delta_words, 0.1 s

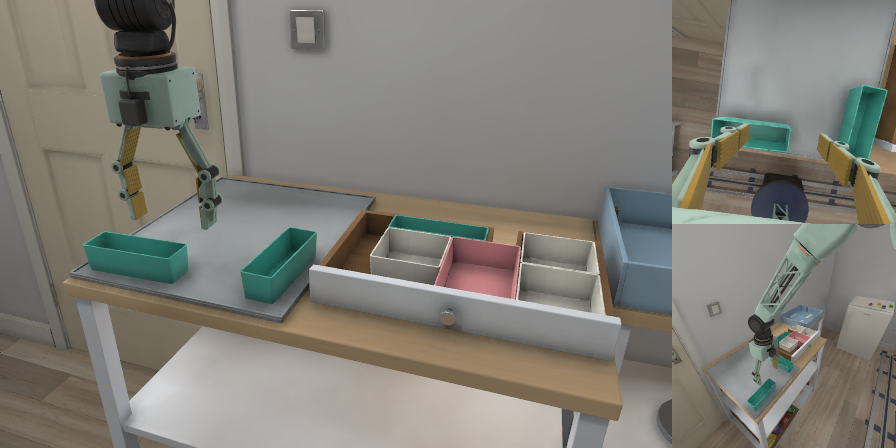R -285 371 838, 1 100 1, 95 -1 -32, 129. Base. Camera 493, 0 43 90, 100 1 0

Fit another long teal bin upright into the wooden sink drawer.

R left 49 down 2 away 1 tipleft 1 B500500500
